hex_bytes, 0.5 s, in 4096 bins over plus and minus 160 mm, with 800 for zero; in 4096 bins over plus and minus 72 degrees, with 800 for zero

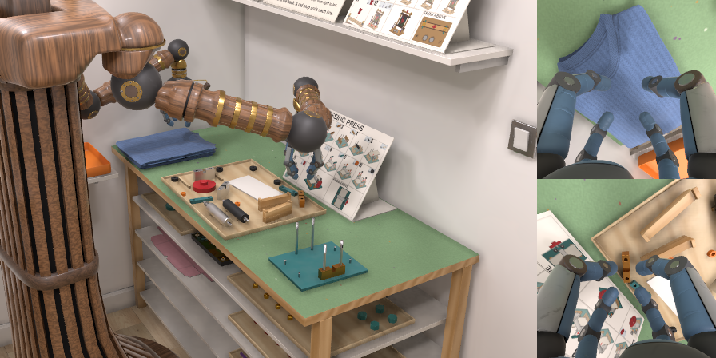R 122 898 2109, -1 100 -1, -69 0 73, 46, tips 0 -33 179, 33 0 178, 0 32 179, -33 0 179. L -340 894 2620, 0 100 0, 63 0 -78, 70, tips 0 45 179, 45 0 179, 0 -45 179, -45 0 179. Base. Camera 1030, 0 40 92, 100 -1 0

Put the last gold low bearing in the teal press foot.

7328D4AAB8008017B4C41800800800800800800800800800800800800800800800800800800A42800800800800800800800800800800800800800800800
